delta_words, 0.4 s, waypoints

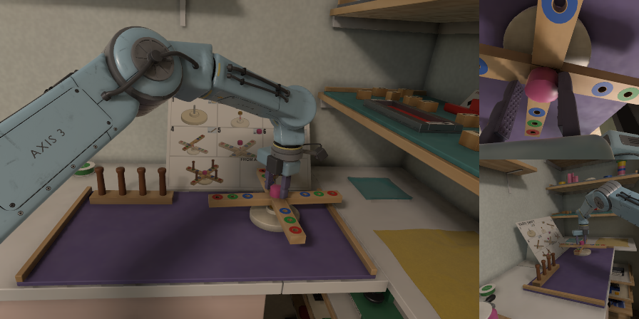R 116 331 630, 1 100 1, 58 1 -81, 42. Camera 418, 2 38 93, 100 -5 0

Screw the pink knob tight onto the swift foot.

R right 4 away 4 ccw 20
